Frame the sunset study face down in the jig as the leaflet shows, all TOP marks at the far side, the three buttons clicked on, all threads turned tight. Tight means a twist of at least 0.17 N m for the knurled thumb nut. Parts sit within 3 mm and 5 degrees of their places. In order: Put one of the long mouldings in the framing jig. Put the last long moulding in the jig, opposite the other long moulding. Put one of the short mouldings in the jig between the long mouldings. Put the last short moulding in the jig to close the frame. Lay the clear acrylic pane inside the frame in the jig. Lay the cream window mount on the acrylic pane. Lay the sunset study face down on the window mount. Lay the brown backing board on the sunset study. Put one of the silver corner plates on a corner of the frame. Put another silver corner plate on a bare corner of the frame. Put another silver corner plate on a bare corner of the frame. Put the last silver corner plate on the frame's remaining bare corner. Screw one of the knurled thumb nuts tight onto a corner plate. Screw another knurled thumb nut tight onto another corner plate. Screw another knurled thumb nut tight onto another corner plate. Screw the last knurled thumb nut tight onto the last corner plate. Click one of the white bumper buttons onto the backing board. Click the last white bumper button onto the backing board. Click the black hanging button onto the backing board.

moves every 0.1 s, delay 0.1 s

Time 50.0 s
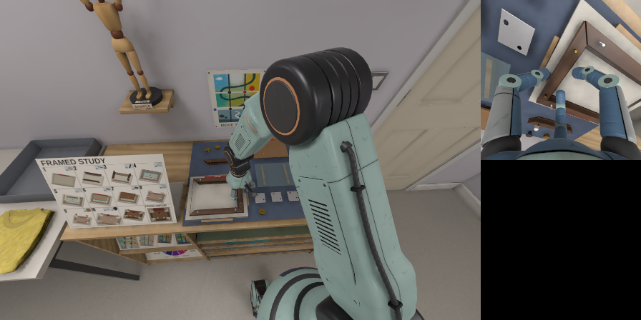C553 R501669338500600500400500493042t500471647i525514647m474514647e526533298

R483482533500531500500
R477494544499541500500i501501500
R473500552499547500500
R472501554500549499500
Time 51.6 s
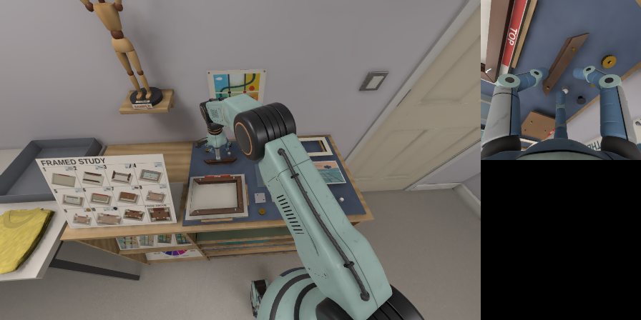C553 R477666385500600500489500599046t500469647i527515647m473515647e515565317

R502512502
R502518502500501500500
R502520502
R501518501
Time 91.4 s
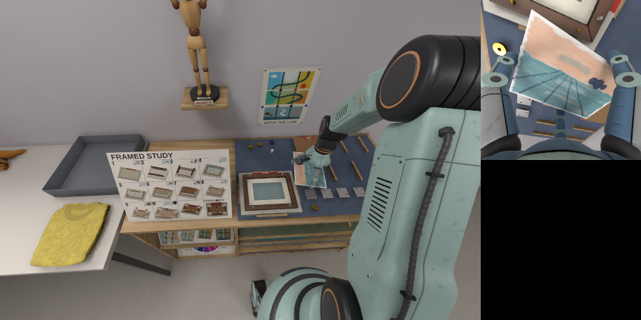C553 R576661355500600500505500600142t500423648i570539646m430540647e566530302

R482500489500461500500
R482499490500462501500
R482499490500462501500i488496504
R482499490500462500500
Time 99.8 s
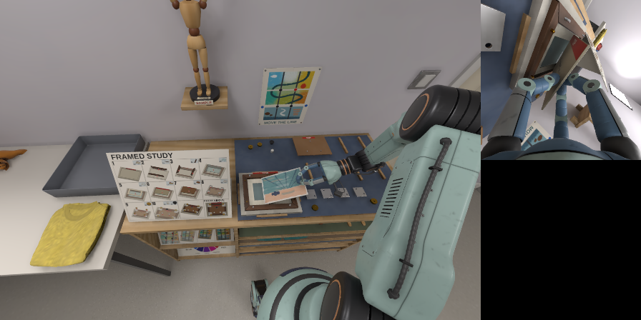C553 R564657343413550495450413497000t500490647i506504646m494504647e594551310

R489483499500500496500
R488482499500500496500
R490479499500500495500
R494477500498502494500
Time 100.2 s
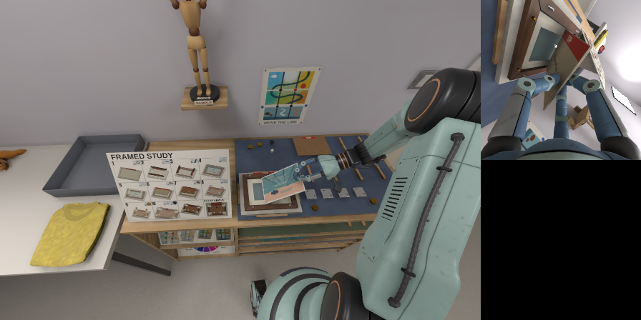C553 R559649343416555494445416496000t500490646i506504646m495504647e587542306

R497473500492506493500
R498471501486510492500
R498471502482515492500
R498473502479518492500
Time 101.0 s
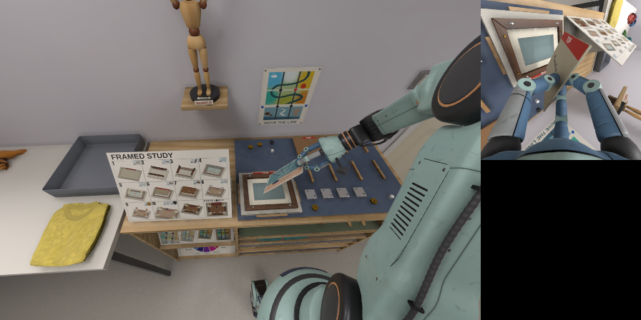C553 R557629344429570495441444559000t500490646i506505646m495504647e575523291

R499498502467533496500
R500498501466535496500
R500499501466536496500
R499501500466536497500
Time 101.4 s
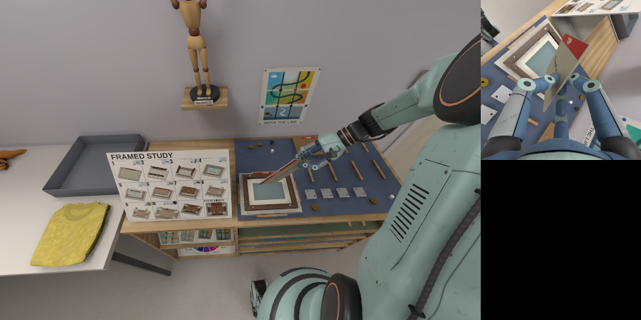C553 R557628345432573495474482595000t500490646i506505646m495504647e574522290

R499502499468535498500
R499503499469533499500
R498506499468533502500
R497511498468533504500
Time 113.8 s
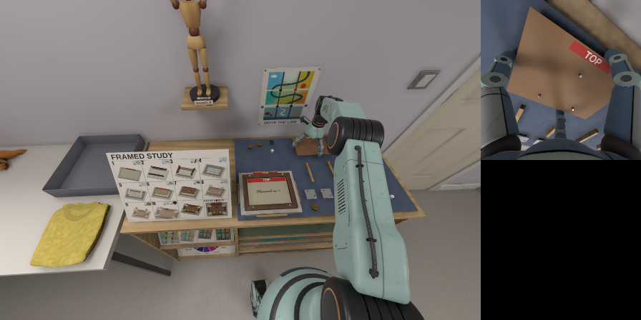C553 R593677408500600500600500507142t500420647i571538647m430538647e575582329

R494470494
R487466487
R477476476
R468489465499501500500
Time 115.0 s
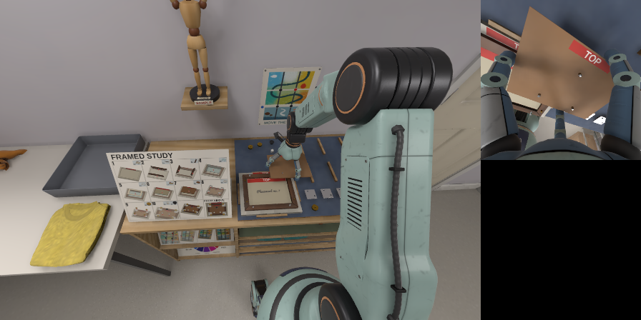C553 R551663363500600501600500506142t500420647i570537647m430538647e554535308

R458500455
R463501460
R471504470
R480508480
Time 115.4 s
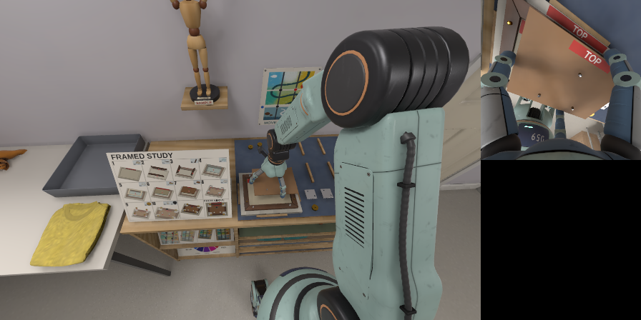C553 R533664345500600501600500507142t500420647i570537647m430538647e545528299

R490514490
R497516496
R500510500
R500503500
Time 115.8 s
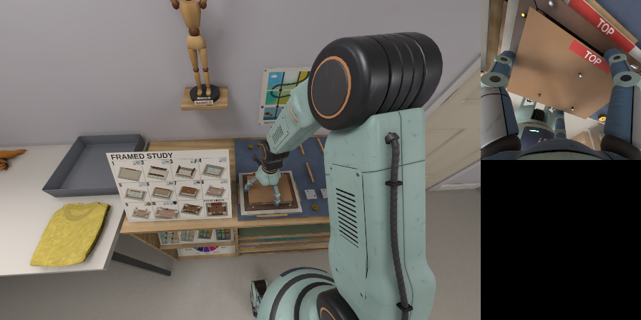C553 R529669340500600500600500507142t500420647i570537647m430538647e541529300

R500500500m512498503
hold
hold
hold
R500500500500500502500
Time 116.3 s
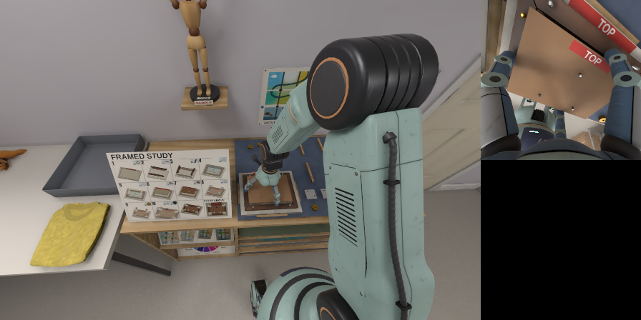C553 R529670340500600500600500507142t500420647i571537647m430538647e541530301

R501500500500500504500
R501501500499500506500
R501501501499500507500
R502500501500500507500
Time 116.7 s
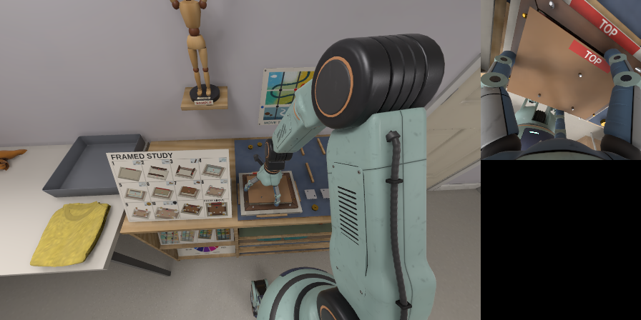C553 R529670340493600499600507507142t500420647i571537647m431538647e543530301

R502499501500500507500
R502498501500500505500
R501499501500500504500i492498502m509498502
Rt500501500i497499501m503499501
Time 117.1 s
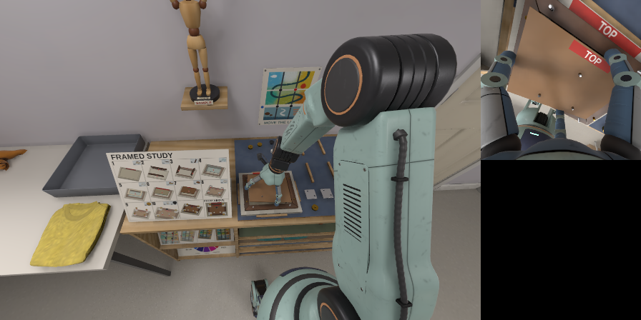C553 R530670341483599499598517507142t500420647i571537647m431538647e547530302

Rt500499500i501501500m499501500
Rt500496499i503502499m497502500
Rt500494498i504503498m496502499
Ri503503498m496503498
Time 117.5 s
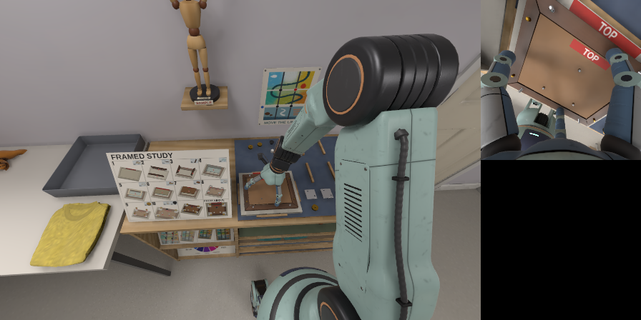C553 R530670341483599499598517506142t500417646i573539646m428540646e547530302

Ri502503498m498503498
Rt500499499i500503499
hold
hold
hold
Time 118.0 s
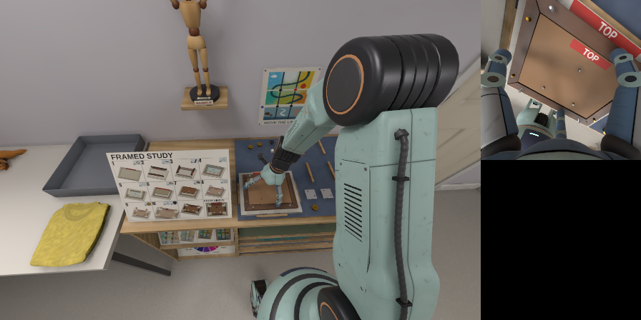C553 R530670341483599499598517506142t500414644i575543644m425543644e547530302

hold
R501492499
R502485499500498500500t500508502i495498502m505497502
R509481499501492500500t500515502i490495502m510494502
R519482500503484499500t500513502i491495502m509495502
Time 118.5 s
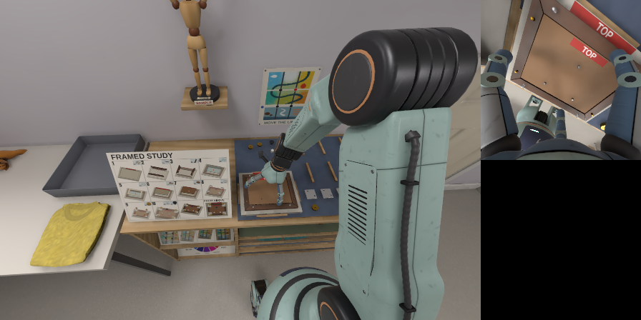C553 R531665341483599499598517509142t500418645i572542645m428541645e548528300

R531489500504474499500t500506501i488493501m512494501
R541497500505466498500t500507500i489493500m511494500
R548500500506459498500i490494500m511494500
R552500500507455498500t500506500i490494500m510494500
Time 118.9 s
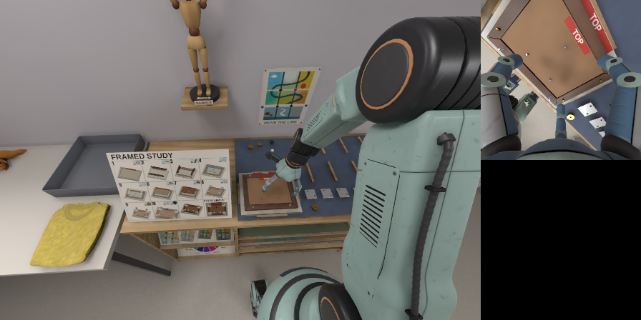C553 R548661341486599499581512558116t500432647i557533646m443533647e556525296

R555500500506453498500t500506500i489494500m511494500
R556500500506453497500t500507500i489494500m511494500
R555501500506453497500t500508500i490494500m510494500
R555501500505453497500t500508500i490494500m510494500
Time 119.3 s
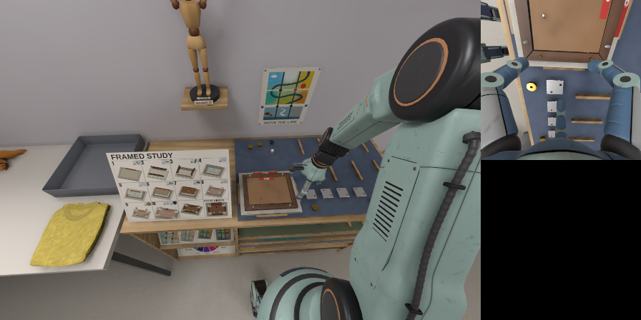C553 R570661341488599500531504595095t500439647i546527646m454527647e565525296

R555500500504453497500t500509500i490494500m510494500
R555500500504452497500t500509500i491495500m509495500
R554500501504453497500t500509500i496497500m504497500
R555501501504453496500t500511500i497498500m503498500
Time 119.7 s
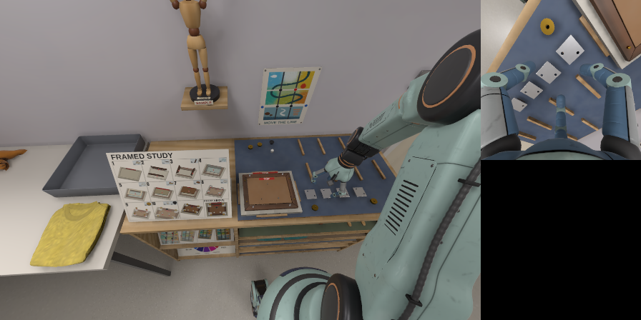C553 R594661341492600499461498592072t500449647i535520647m465520647e576527296

R555501500503453496500t500508500i499500500m501500500
R554500500502453497500t500502500i494497499m506496499
R553500501502454497500t500504500i499499500m501500500
R549501501502457497500i497498499m503498499
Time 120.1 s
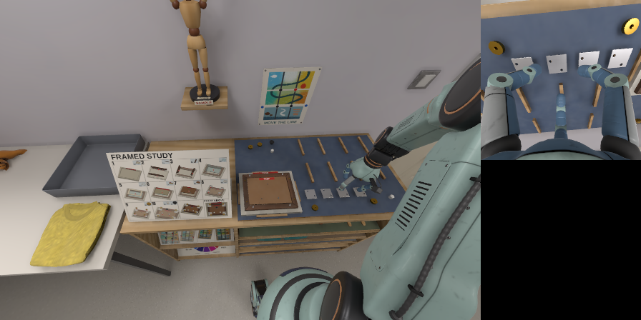C553 R618661341496600499410497544061t500457647i532519646m468518646e587531296

R541505500501464497500t500508499i494496499m506497499
R532509500501473497500t500502500i501501500m498501500
R518513500500484498500i503502501
R507513501500493499500
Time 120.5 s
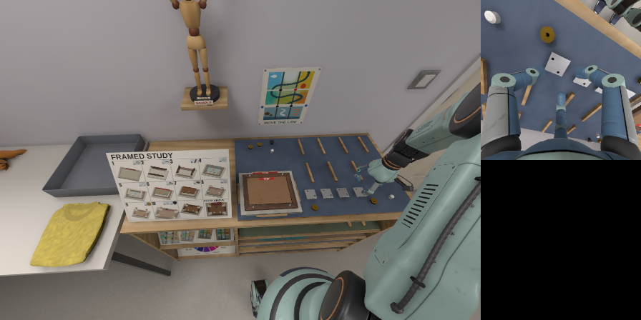C553 R635665341499600500400499495056t500463647i531518646m469518646e596538297

R502509500
hold
hold
hold
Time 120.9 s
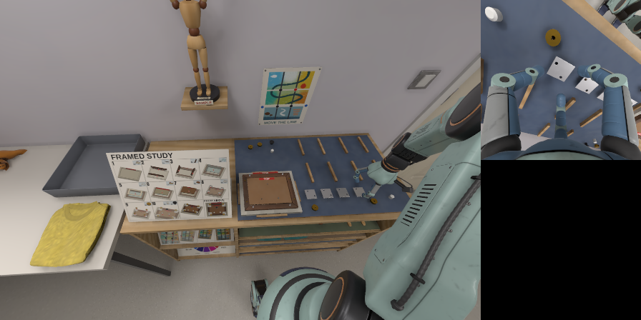C553 R636667341500600500400500493060t500462647i533519647m467519646e598539298

R499506501
R499512501
R500518500
R500520500
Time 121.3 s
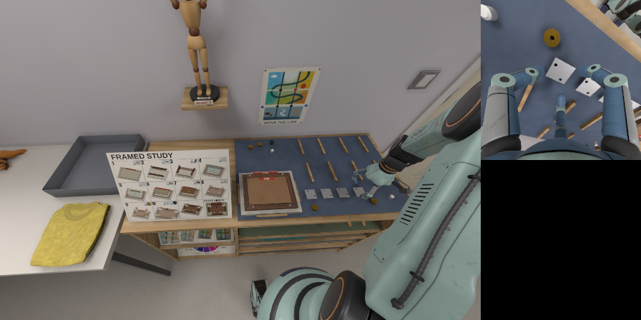C553 R635670341500600500400500493060t500462647i533519647m467519646e598541299

R499518500
R500512501
R500506500
hold
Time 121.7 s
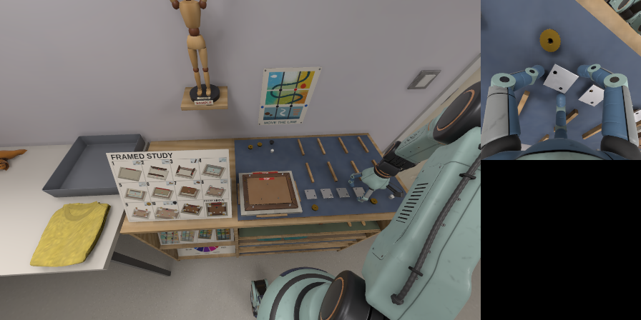C553 R635677341500600500400500493060t500462647i533519647m467519646e600545301

hold
Rt500505500i495497500m504497500
Rm509495500
Rt500505500
Rt500505500i495497500m504498500
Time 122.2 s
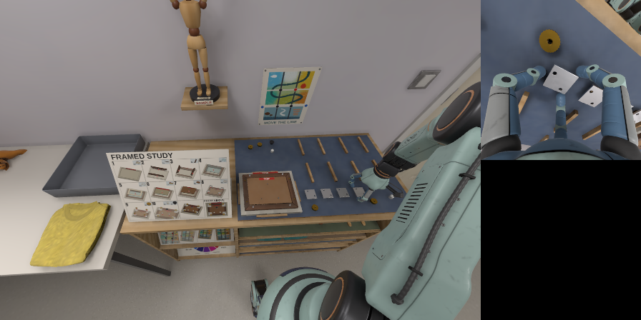C553 R635677341500600500400500493053t500465647i530517647m470517646e600545302

Rt500505500i499500500m498501500
Rt500502499i495498498m504498499
Rt500503499i493497498m508496498
Rm508496498
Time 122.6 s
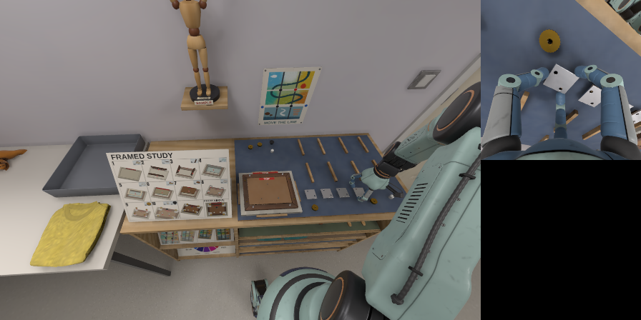C553 R635677341500600500400500493048t500470647i529516647m471516647e600545302

Rt500504499i493497498
hold
hold
R500492500
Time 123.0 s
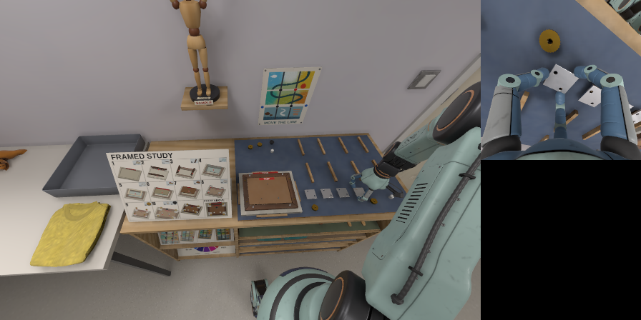C553 R635677341500600500400500493045t500471646i529515647m473514646e600545302

R499483500
R494473501
R487468503m507499498
R474475506i493497498
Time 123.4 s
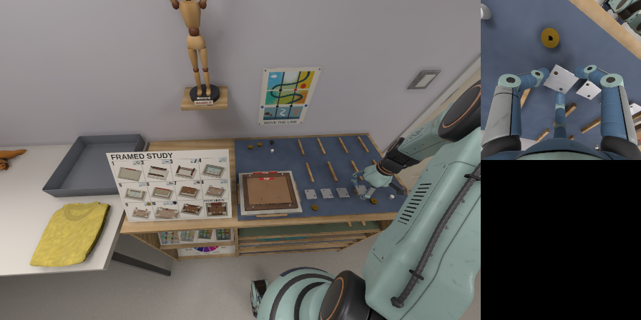C553 R634671341500600500400500493045t500471646i529515646m473514646e598541299

R461488508500499500500
R449496511
R442498512m506499499
R439499513500499501500
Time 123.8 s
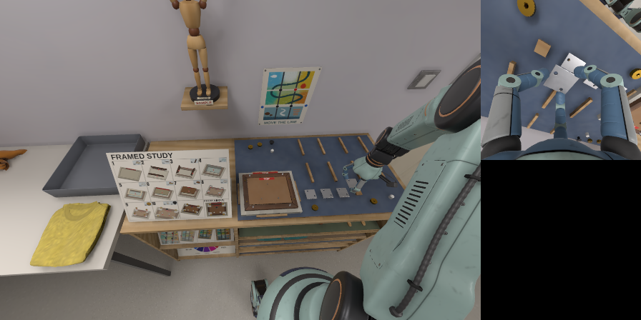C553 R618663345501600500400501492045t500471646i529515646m474514646e587534298

R438500512i493496498
R438500513500499501500
R438500513
R438501513499499501500t500501500i493499499m507498498
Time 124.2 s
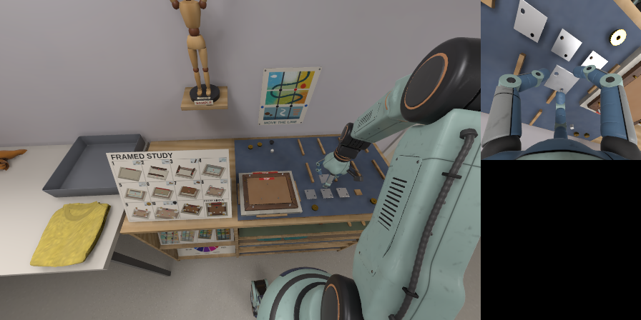C553 R588663351501600500400501491043t500472646i528514646m474514646e570530301

R440500513
R446500512500499500500
R454501510
R466505507
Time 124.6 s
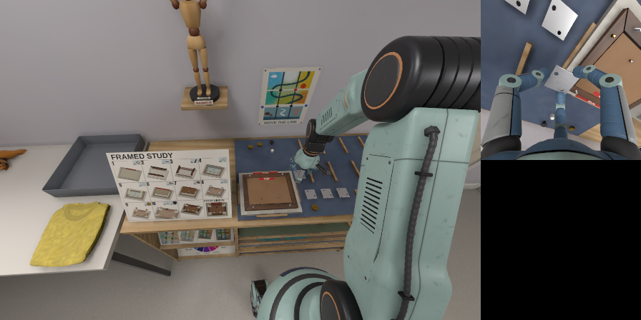C553 R565663356501600500401501490043t500472646i528514647m474514646e560531303

R477509505
R488512503
R496513501
R500509500
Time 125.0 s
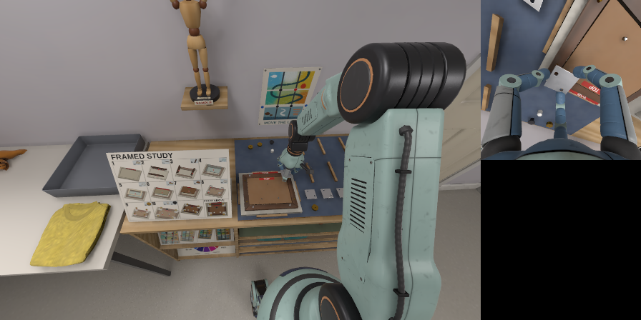C553 R554667358501600500401501490043t500472646i528514647m474514646e554535307

R501503500
hold
hold
R501502499m506499499
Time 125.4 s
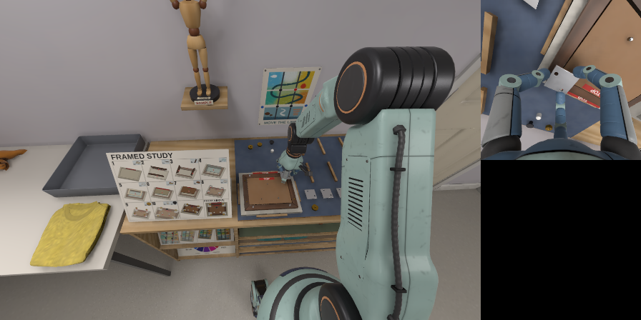C553 R554669358500600500401500490043t500472646i528514647m474514646e555535308

R502504499
R501504499
R500504500i495499499m504499499
R500503500t500501500i498500500m502499500
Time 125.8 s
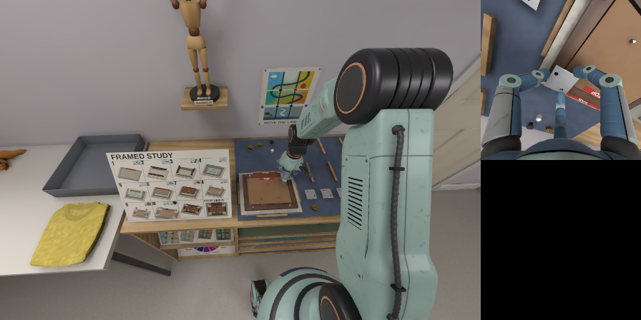C553 R554670358500600500401500490043t500472646i528514647m474514647e555536308

Rt500499500i501501500m499500500
Rt500496500i502502500m498502500
Rt500494500i504502500m496503500
Rt500493500i504503499m495504499
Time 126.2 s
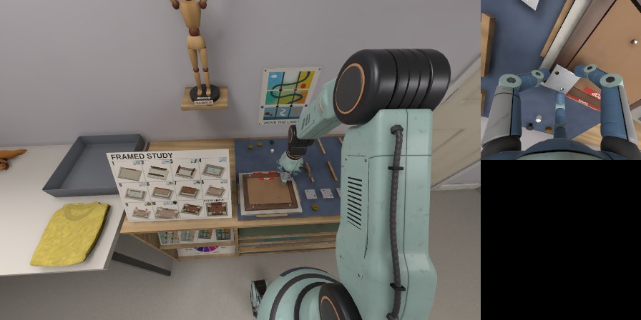C553 R555671358500600500401500490046t500471646i530515647m472514647e555536309

Ri502503499m495504500
Rm498502500
Ri499501500
hold
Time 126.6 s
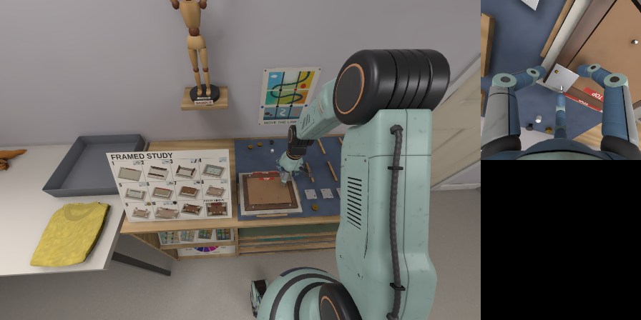C553 R555671358500600500401500490058t500464646i532519646m468518646e555536309

hold
R500491500500501500500
R502482499500502500500m501500500
R510478495500510500500t500503500i495497499m505497499
R520479491500521500500t500499500i500499500m501500500
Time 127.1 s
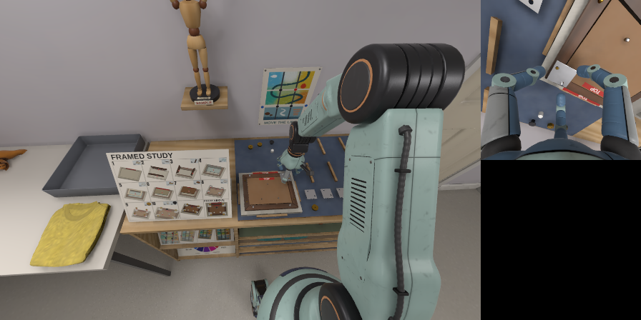C553 R555666357500600500400500493057t500464646i532519646m468518646e555534306

R533486487500534500500t500503500i496497499m504498499
R542495483500544500500t500499501i501501501m499501501
R547500481500549500500
R548500480499550500500
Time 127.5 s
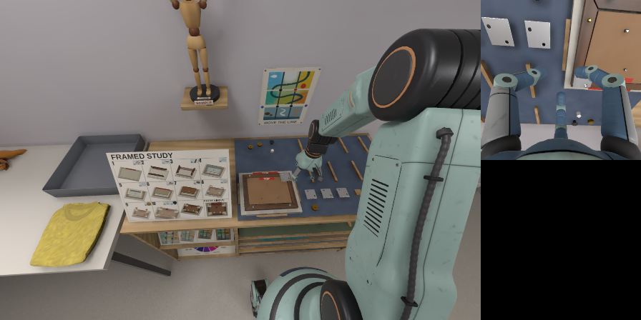C553 R571661351500600500412500547052t500465647i530517646m471517646e562528300

R547500480499549500500m499500500
R546501481500548499500
R541504483500543499500
R532508487499534500500
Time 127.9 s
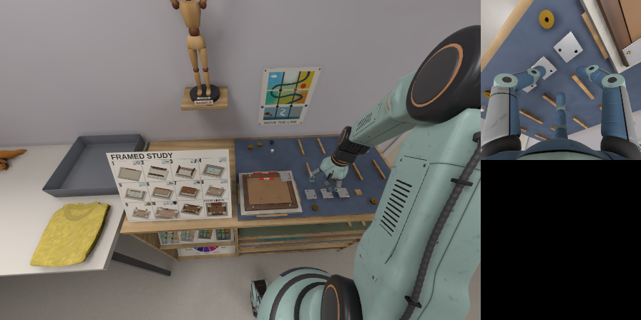C553 R591662342500600501467499594055t500465647i530518647m469518647e572527297

R519513492499520500500
R508515497500508499500
R502510499500502499500
hold
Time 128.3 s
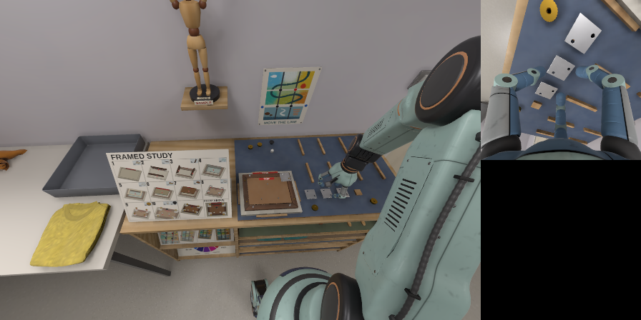C553 R599667339500600500493500600055t500465647i530518647m469518647e578530298

hold
R499511501t500497500i502501500m498501500
R499521501
R499524501m498501500
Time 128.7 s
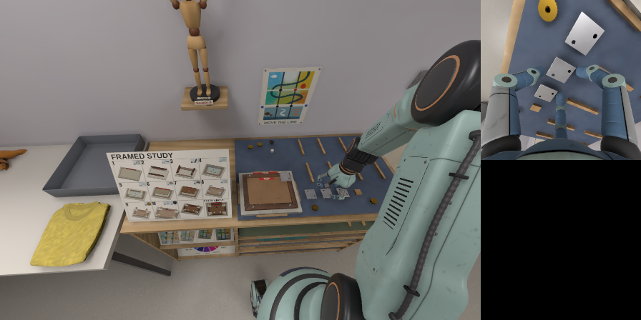C553 R599670340500600500492500600057t500463647i531518647m469518647e579531300

R500520500500501500500m499501500
R500512500
hold
hold
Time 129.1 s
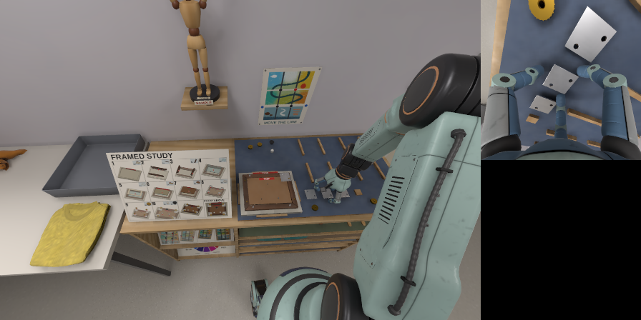C553 R598677340500600500493500600060t500462647i532519647m467519647e581537305

Rt500506500i495497500m505497500
hold
Rt500506500i495497500
Rt500506500i495497500m505497500
Rt500503499i495498499m504498499
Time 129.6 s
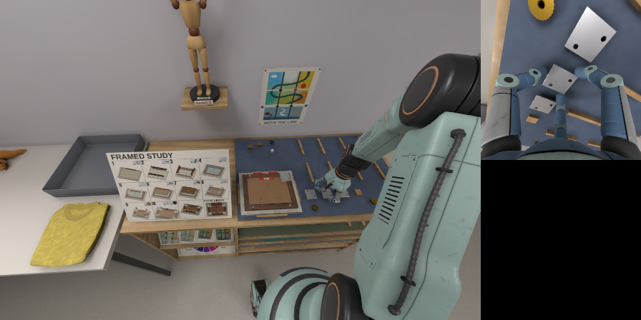C553 R598677340500600500493500600050t500467647i529516647m471517647e581537305

Rt500504498i494497497m506497497
Ri494497497
Rm506497498
Rm506498499
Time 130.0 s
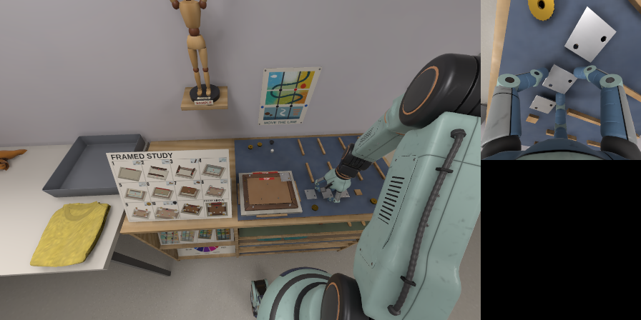C553 R598677340500600500493500600047t500469646i528516646m472516646e581537305

hold
hold
R500491500
R499481499500501500500
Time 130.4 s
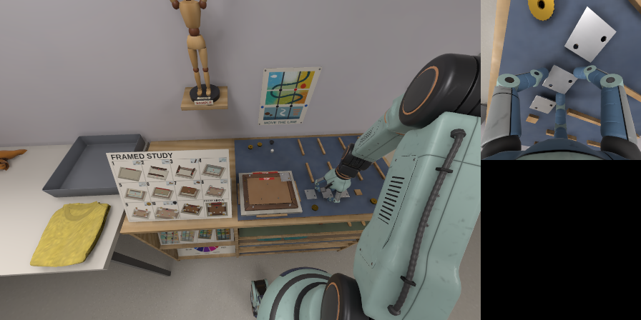C553 R598677340500600500493500600047t500470646i528515646m471516646e580536304

R493470497500507500500
R486467496500515500500
R475477493500526500500
R467491490499536500500
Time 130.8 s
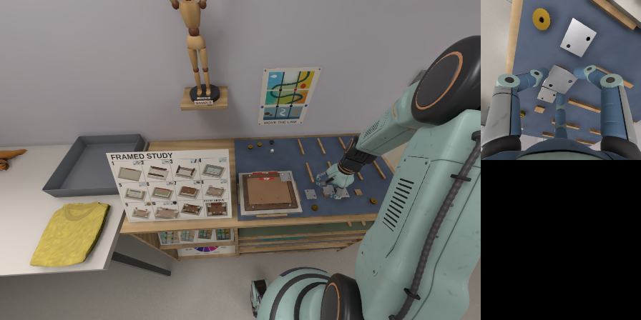C553 R595666339500600500505500600047t500470646i528515646m471516646e576529297

R463497490499540500500
R463499490500540500500
R463500489500541500500
R463500489500541501500i494499499
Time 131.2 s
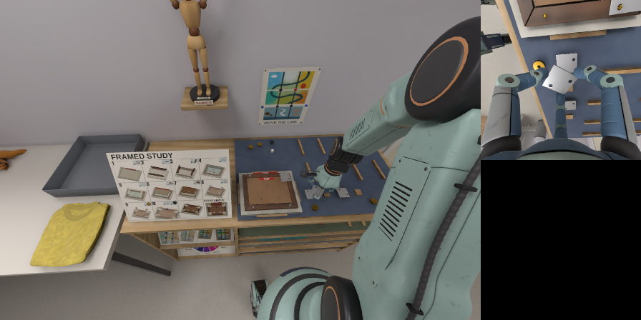C553 R580663334501600500558500581047t500470646i528515646m471516646e568524294

R463500489500541501500
R464501489500540500500
R469504491500534500500
R476508493500527501500
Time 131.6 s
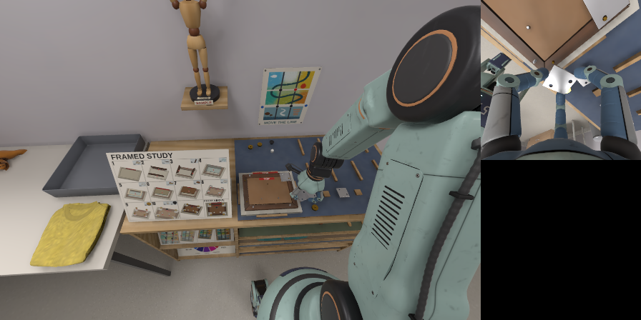C553 R564663329501600500594499533047t500470646i528516646m471516646e559522292

R487513496500516501500
R496515498
R499510500
R500503500500500500500
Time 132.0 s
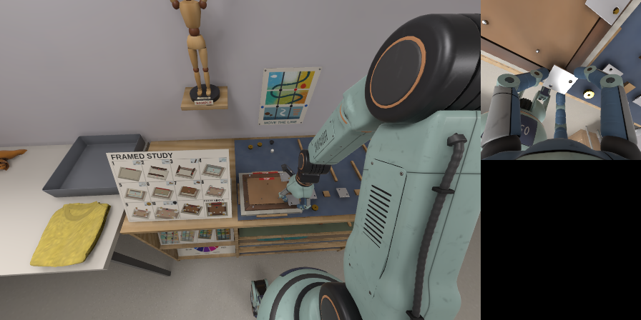C553 R557669327500600500600500507047t500470646i528516646m471516646e556525297

R500500500
hold
hold
R499502500500499500500t500502500m507498498
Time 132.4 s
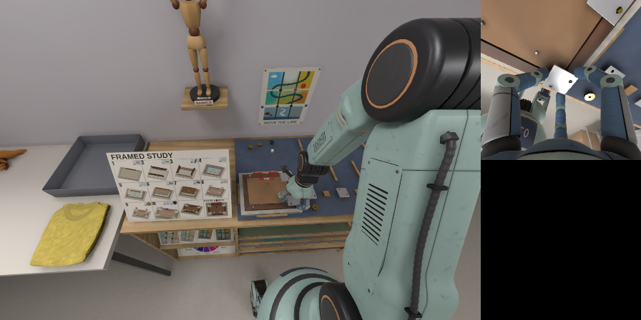C553 R557669327500600500600500507047t500470646i528516646m471516646e556525297

R499503500500497500500
R499504501
R500504500t500501500i495498499m505499499
Ri498499500m502499500
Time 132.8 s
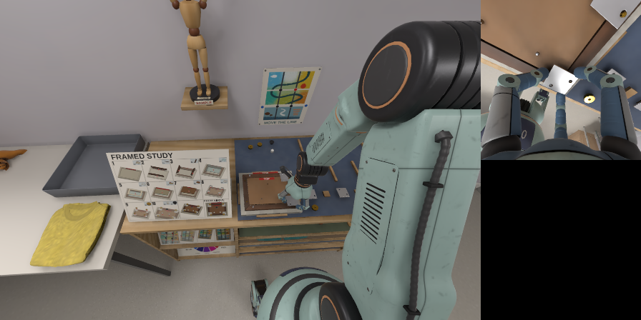C553 R556671328500600500600500510047t500470646i528516647m472516646e556526298

Rt500499500i501501500m499501500
Rt500497500i503502500m497502500
Rt500496500m497502500
R500501501
